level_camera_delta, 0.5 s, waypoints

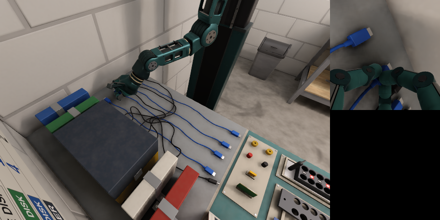R -213 515 548, -65 66 37, 14 -38 92, 4, tips 0 -14 152, 0 0 144, -15 8 152. Base. Camera 542, 2 77 64, 100 -3 0

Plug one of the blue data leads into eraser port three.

R552455454500449500496t500513494i500500500m516490490 B500500500
